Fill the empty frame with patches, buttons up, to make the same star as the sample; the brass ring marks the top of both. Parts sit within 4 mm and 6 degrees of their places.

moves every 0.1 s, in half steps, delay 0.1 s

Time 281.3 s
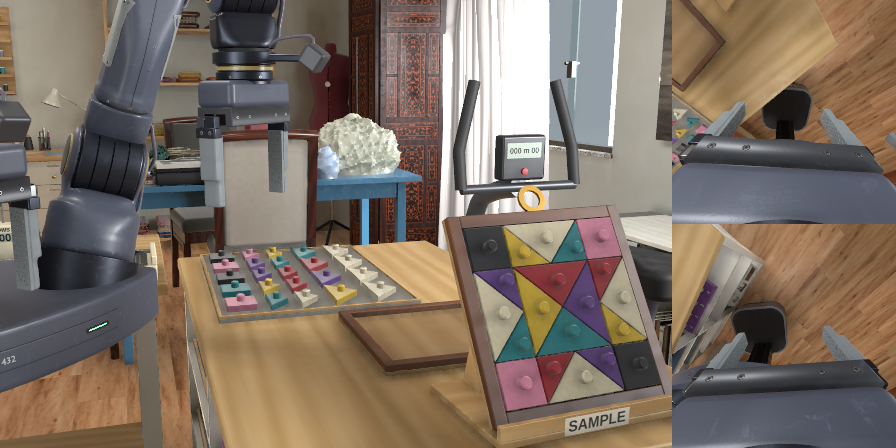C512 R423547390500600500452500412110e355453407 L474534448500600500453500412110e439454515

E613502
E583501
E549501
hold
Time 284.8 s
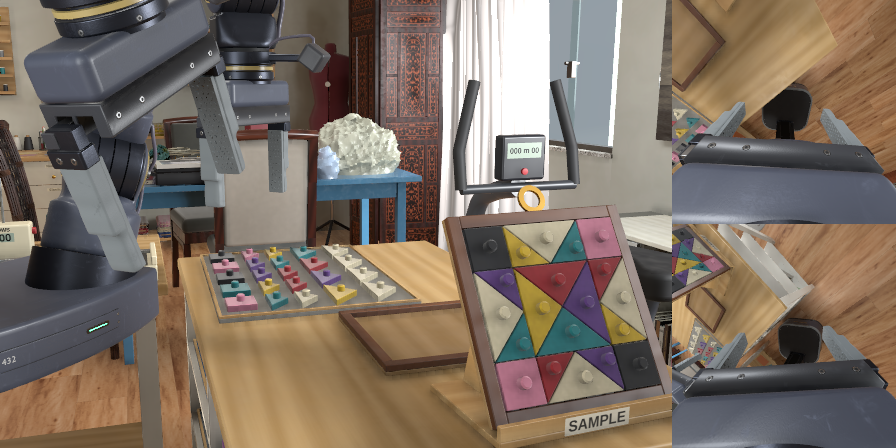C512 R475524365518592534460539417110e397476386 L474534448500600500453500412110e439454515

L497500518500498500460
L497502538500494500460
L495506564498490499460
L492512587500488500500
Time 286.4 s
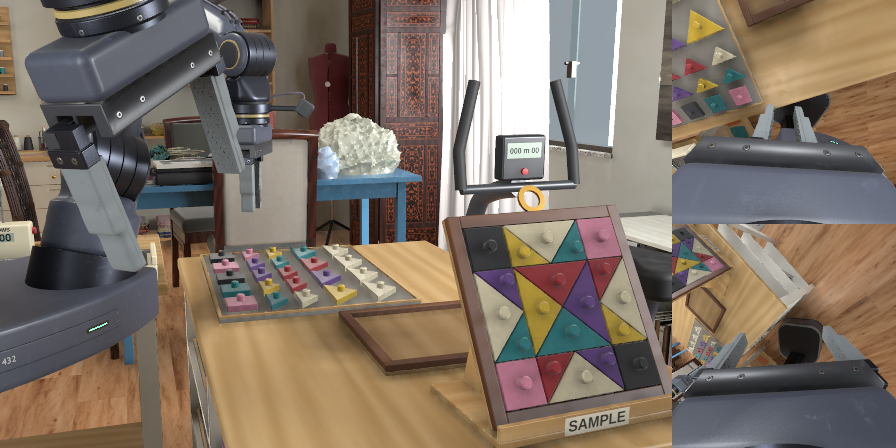C512 R475524365518592534460539417110e397476386 L465550523500600499489499401028e409455562

L478528606503486500500
L476530605500486500500e451514516
L474530608500484500500e457512510
L474530608503484500500e467506500
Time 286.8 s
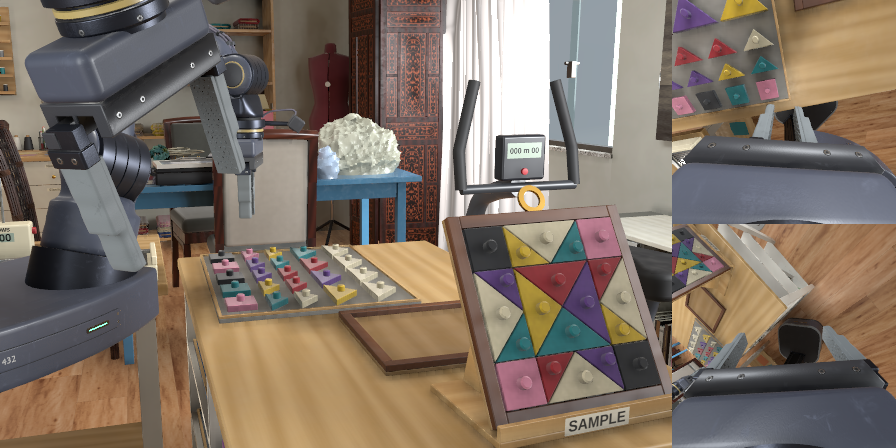C512 R475524365518592534460539417110e397476386 L460557547500600499501499400028e396459567

L472530607503484500500e476502495
L472530607503484500500e486500495
L472530607503484500500e500500497
L470532610502484501500e508502503
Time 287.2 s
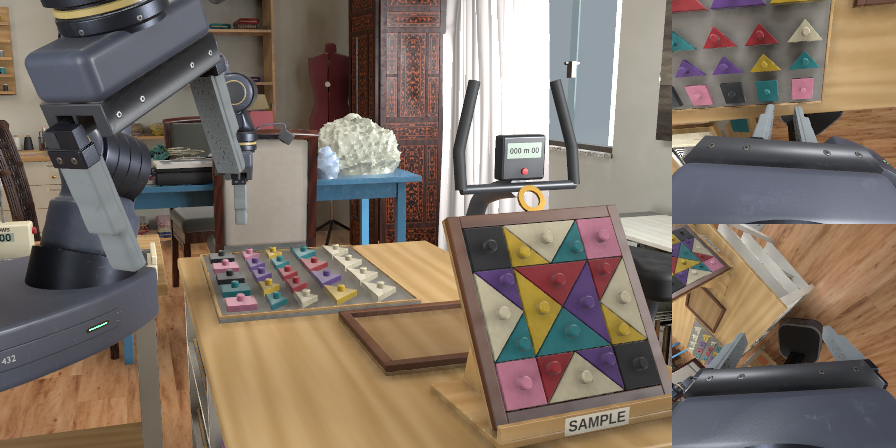C512 R475524365518592534460539417110e397476386 L453565573500600499515499401028e390460567

L470532607502484501500e512506514
L468532606503484500500e508514526
L468532606503484500500e500524537
L466532605503484500500
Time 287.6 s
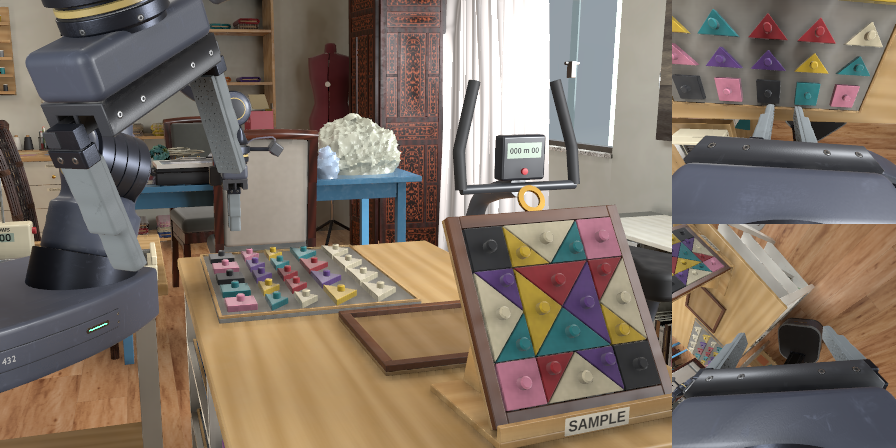C512 R475524366518592534460539417110e398476386 L447572593500600499525499403028e391462571

L466532605501484498500
L462534607500484500500
L462534607502484501500
L462534604503484500500
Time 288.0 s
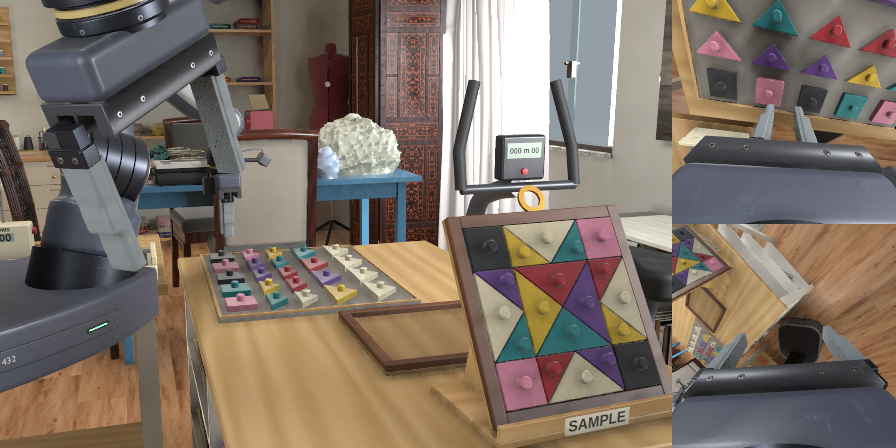C512 R475524366518592534460539417110e398476386 L439580616500600499537499407028e388472581

L464532598503486500500
L465530594502486501500
L472524574502488501500
L478516553503492500500
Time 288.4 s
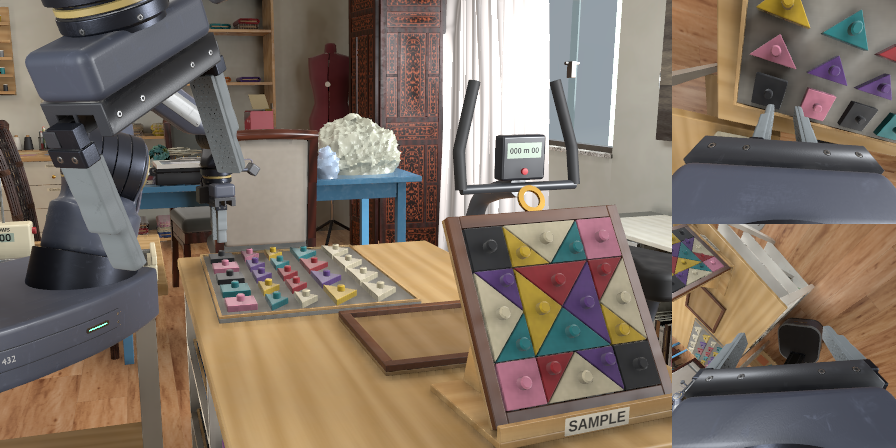C512 R475523366518592534460539417110e398476386 L431587636500600499547499412028e384484591

L488506526503496500500
hold
L500498500
hold
hold
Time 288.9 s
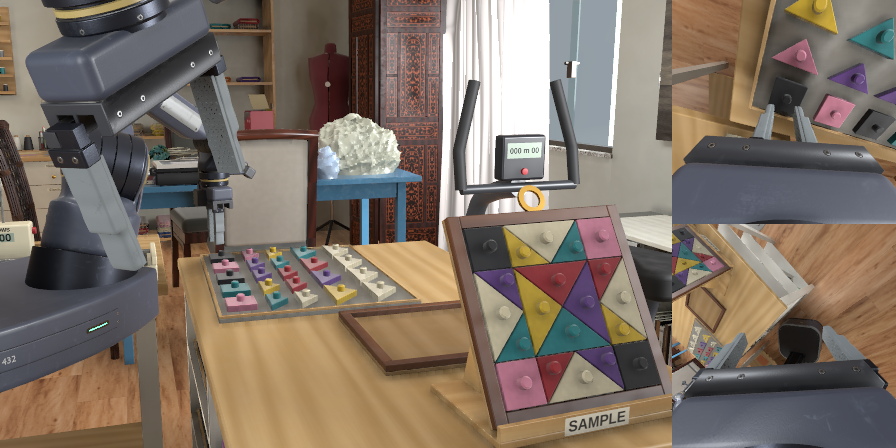C512 R475523366518592534460539417110e398476386 L429589641500600500549500413028e384488594

hold
hold
L500496500
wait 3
L500498500
L504500501498500499500
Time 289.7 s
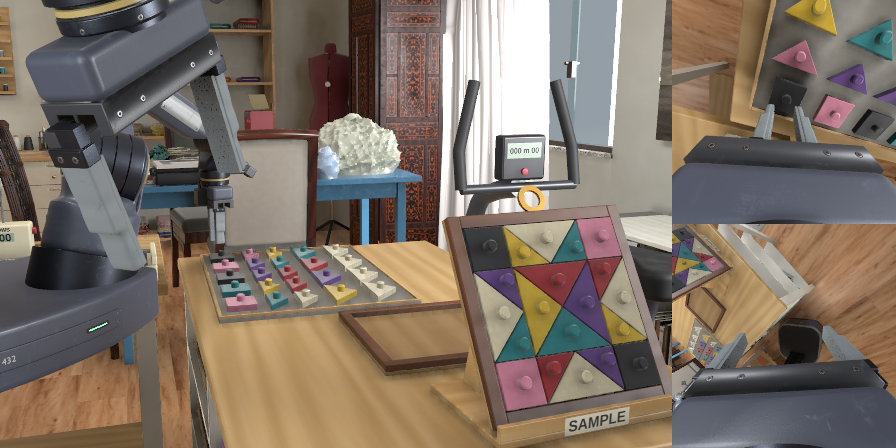C512 R475523366518592534460539417110e398476386 L430589642500600500549500413028e384488594

L508506499
L508514499
L504522501
L500528500
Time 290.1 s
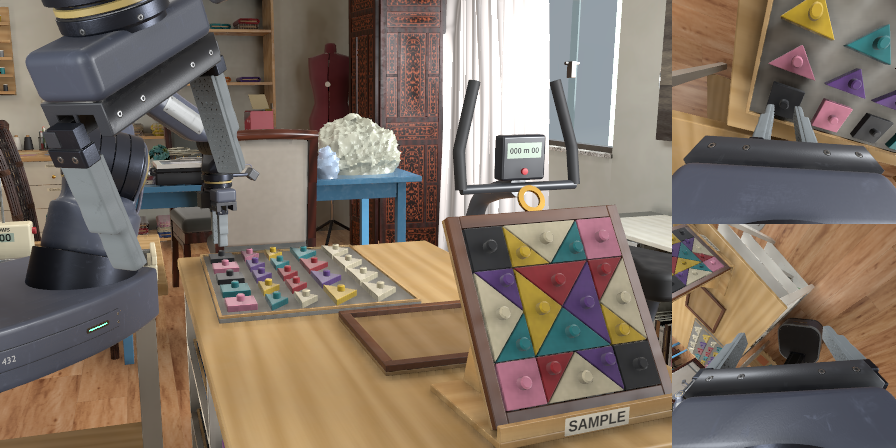C512 R475523366518592534460539417110e398476386 L431591642500600500549500413028e385490595

L498526499
L498518499
L497508500
hold
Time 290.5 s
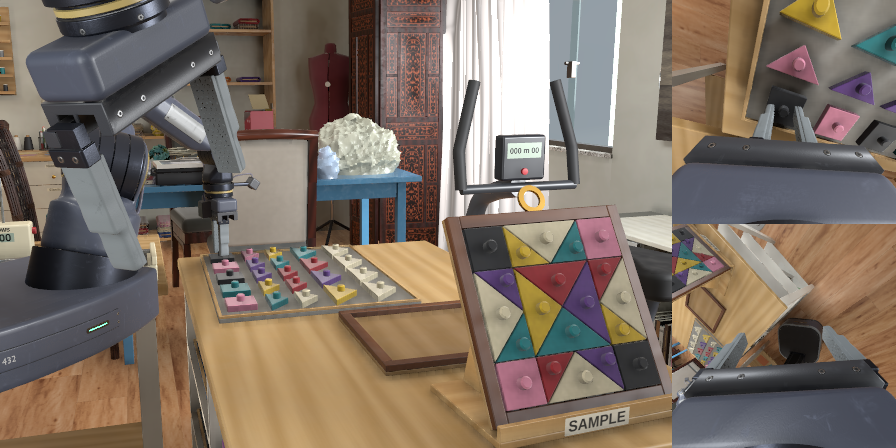C512 R475523366518592534460539417110e398476386 L431596642500600500549500413028e385493597

hold
L498498499500500500485
hold
hold
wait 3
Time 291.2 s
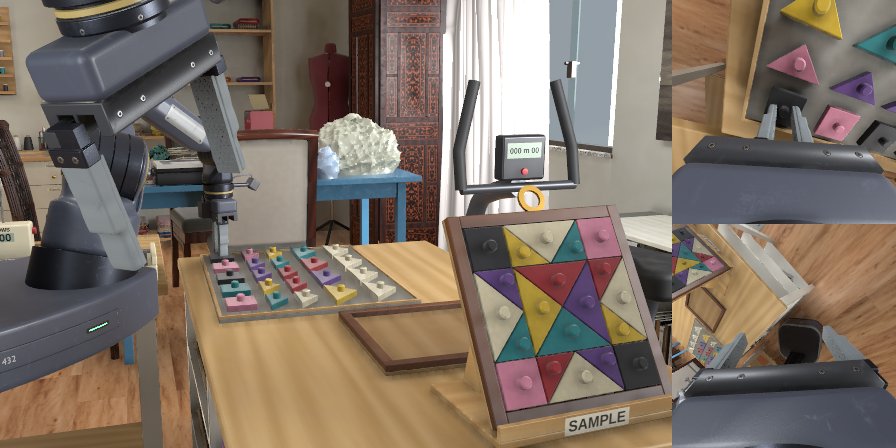C512 R475523366518592534460539417110e398476386 L431596642500600500549500413014e385493597

L497494500
L497472500
L501448498
L511446488
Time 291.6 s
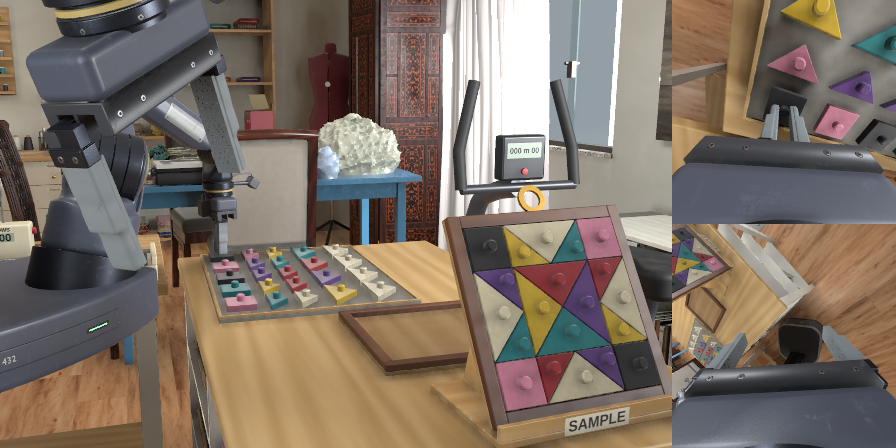C512 R475523366518592534460539417110e398476386 L431594642500600500549500413014e385492596

L525462476
L547476460
L567488448
L580494437
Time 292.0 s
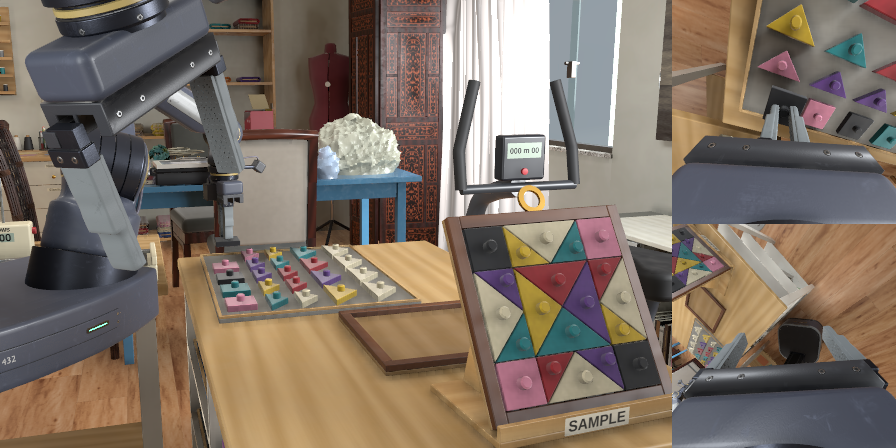C512 R475523366518592534460539417110e398476386 L439585635500600500549500413014e390484593

L586498429
L586498429
L586498429
L586498429
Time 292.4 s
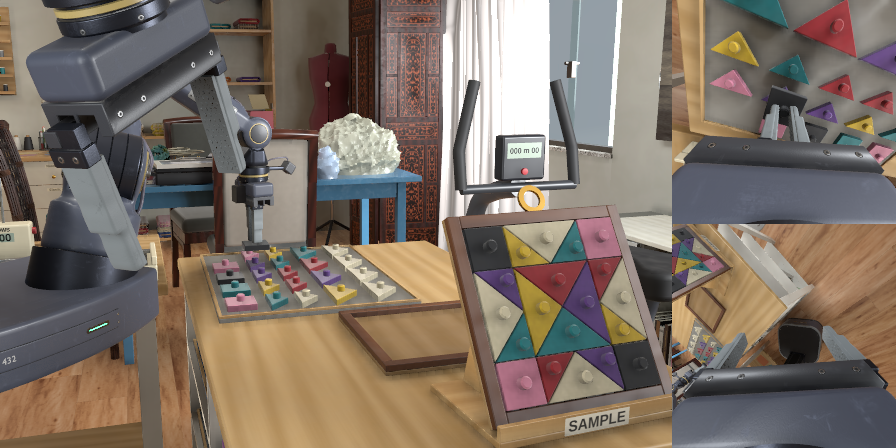C512 R475524366518592534460539417110e398476386 L456585622500600500549500413014e399481593

L586498429
L588498429
L586498429
L586498429
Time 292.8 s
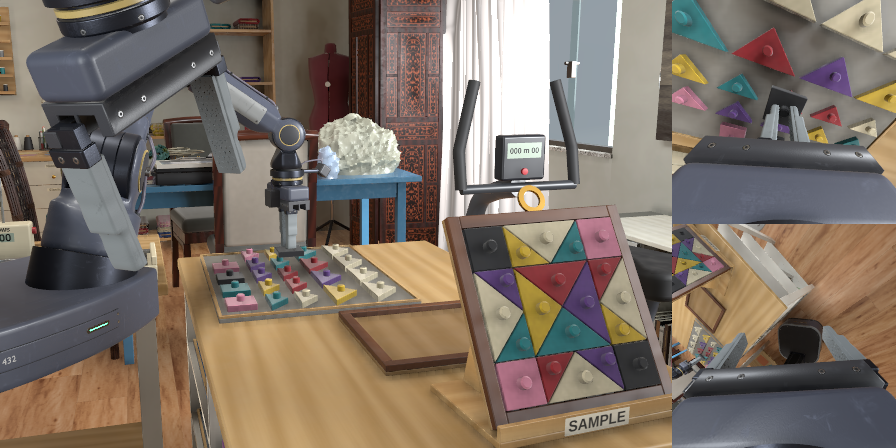C512 R475524366518592534460539417110e398476386 L475585607500600500549500413014e412481593

L584498431
L584498431
L587498428
L584498431
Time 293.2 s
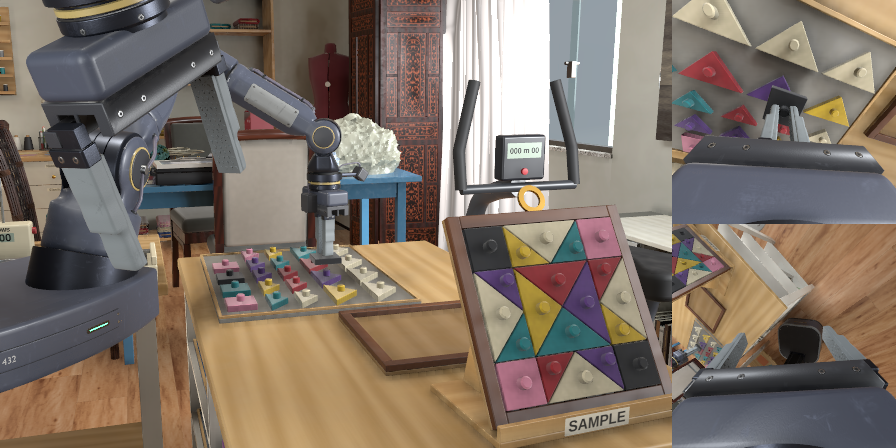C512 R475523366518592534460539417110e397476386 L495585591500600500549500413014e428486593

L587498430
L586498429
L587498428
L587498428
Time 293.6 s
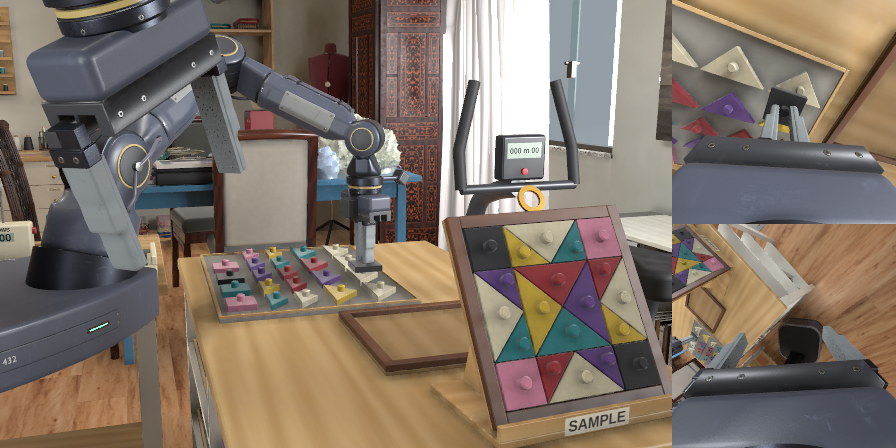C512 R475523366518592534460539417110e397476386 L514585576500600499549500413014e445493591

L584498431
L587496428501500498500e581550458
L584498431e578562456
L583502432e573566450
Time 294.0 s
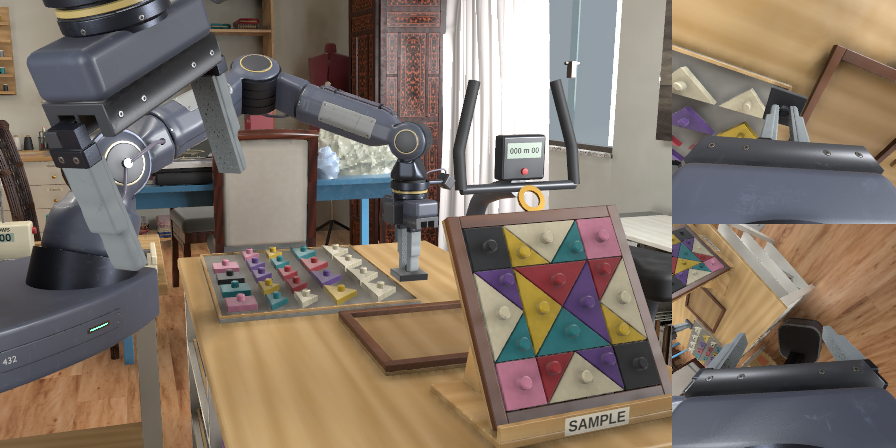C512 R475523366518592534460539417110e397476386 L534585560500600500549500413014e462503583

L577506438
L561512448
L543518462e540548457
L519514482e522540481
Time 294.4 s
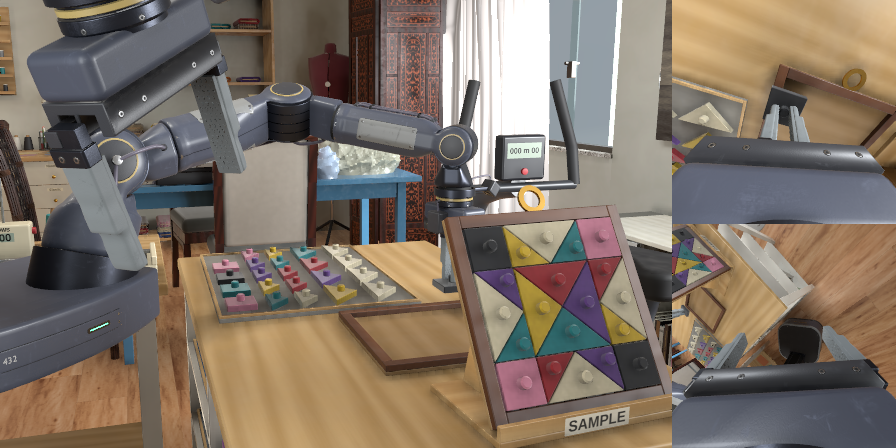C512 R475524366518592534460539417110e397476386 L550586546500600500549500413014e477514571

Le505514496
hold
hold
hold
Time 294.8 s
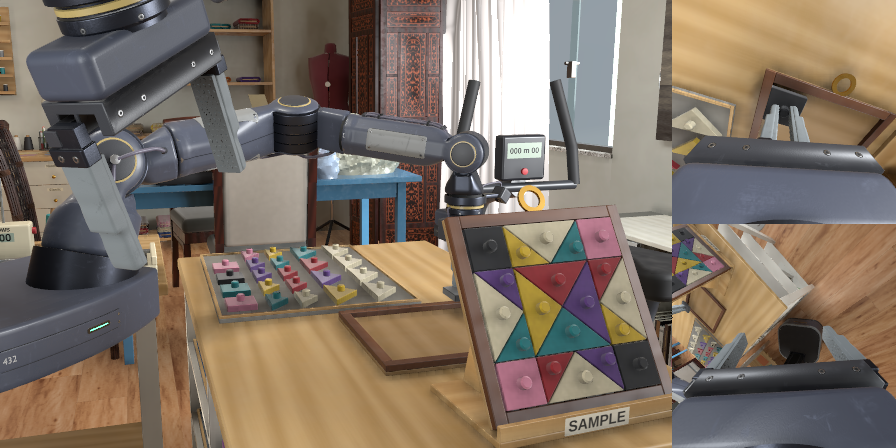C512 R475523366518592534460539417110e397476386 L553588544500600500549500413014e479519569

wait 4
L496496499
L494498495
L492500494500498500500
L492502497
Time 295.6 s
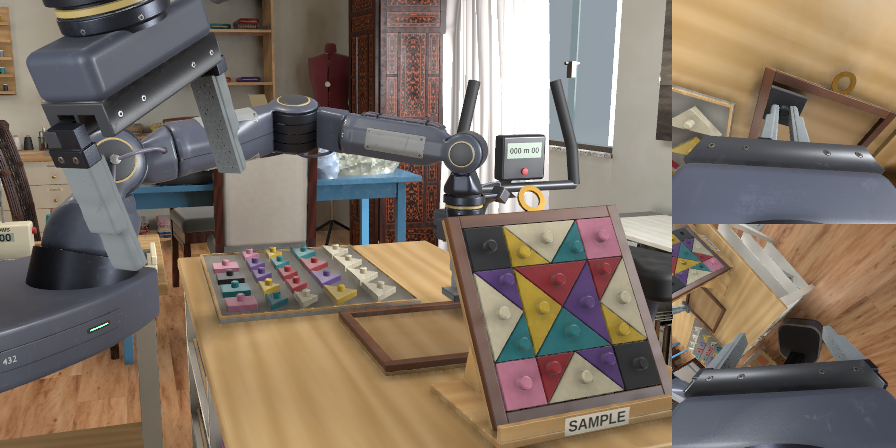C512 R475523366518592534460539417110e397476386 L552589543500600500550500413014e479519569

L496512499
L496522499
L497524500
L497518500
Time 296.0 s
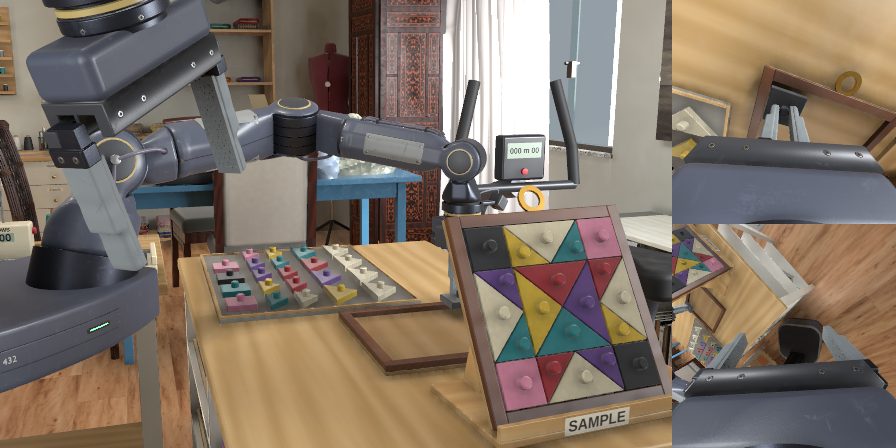C512 R475523366518592534460539417110e397476386 L552592543500600500550500413014e479520570

L499512502
L500510503
L500506503
L499502502500500500514
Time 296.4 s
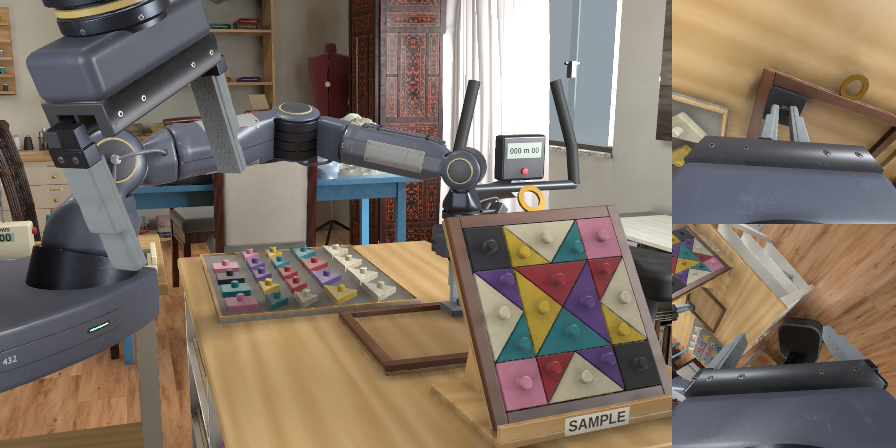C512 R475523366518592534460539417110e397476386 L552596544500600500550500413014e479522570

hold
hold
hold
L497494500
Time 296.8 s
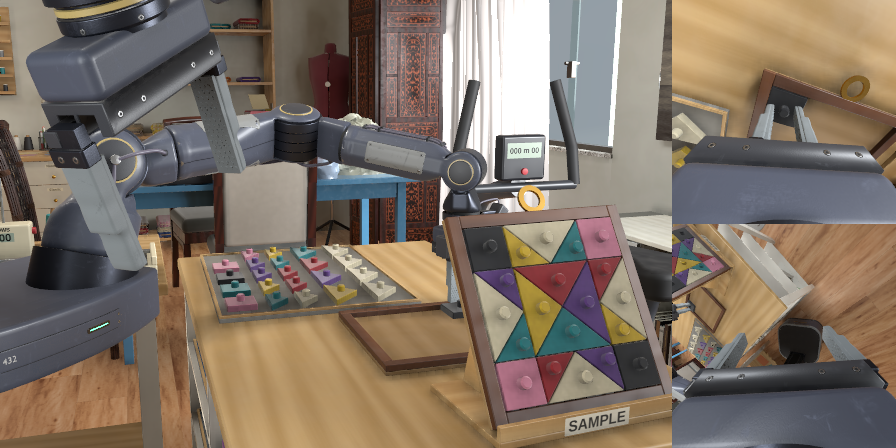C512 R475523366518592534460539417110e397476386 L552596544500600500550500413028e479523569

L498470499
L496446499
L483446500
L465462504
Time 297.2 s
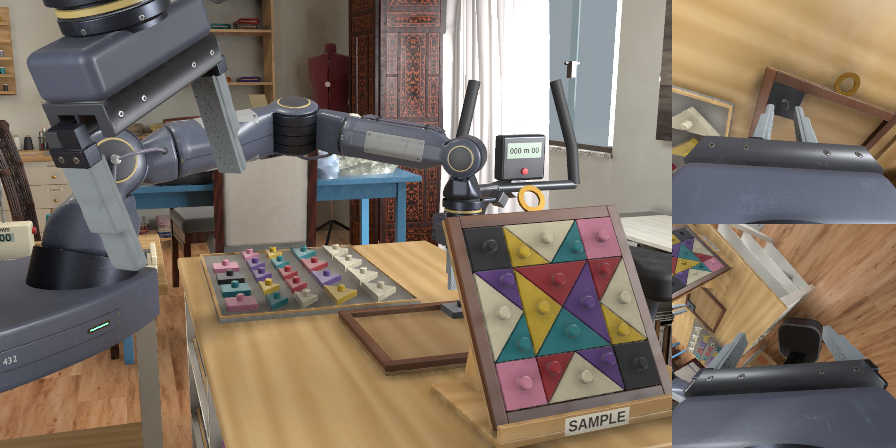C512 R475523366518592534460539417110e397476386 L552589544500600500550500413028e479520570

L441478508
L420486510
L406492509500498500500
L397498510
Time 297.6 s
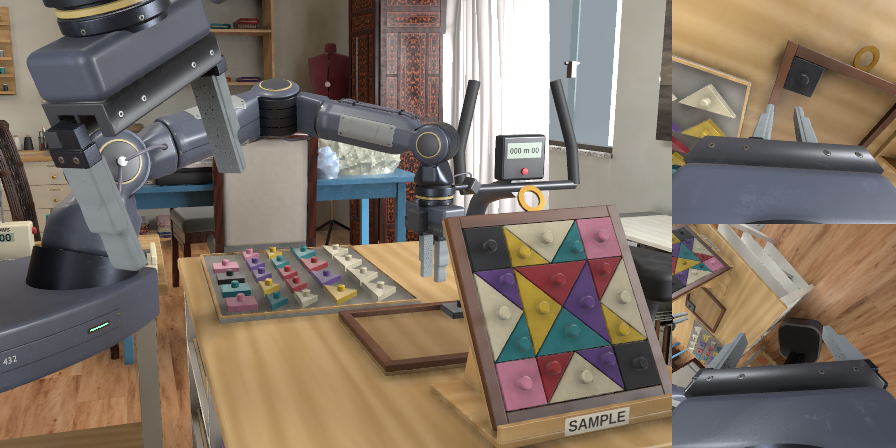C512 R475523366518592534460539417110e397476386 L538584546500600500550500413028e470512579

L393498510
L393498510
L392498511
L394498511499498502500
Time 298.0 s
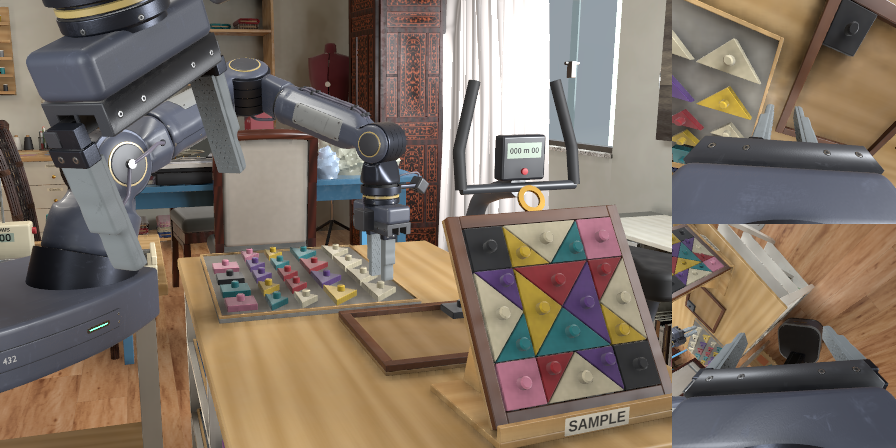C512 R475523366518592534460539417110e397476386 L515585548501600500551500414028e455502589

L394498511
L397498510
L396498512
L396498512500498500500
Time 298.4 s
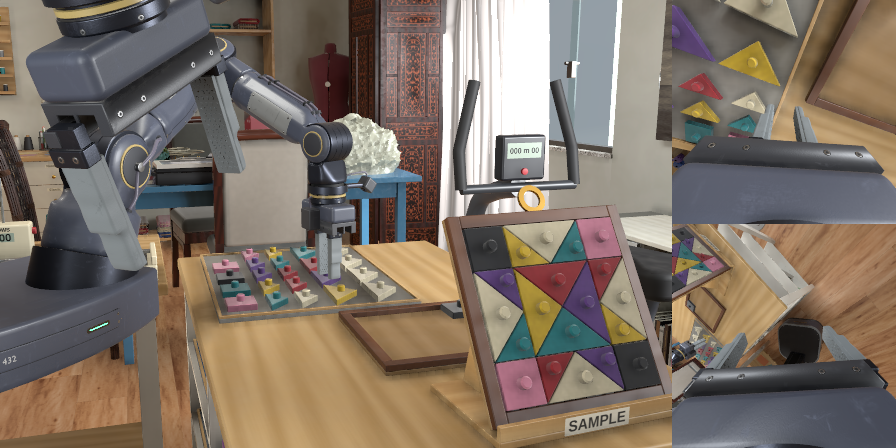C512 R475523366518592534460539417110e397476386 L490584551500600500551500414028e435490594

L393500512
L394500511
L400504510e420470493
L407508510499498502500
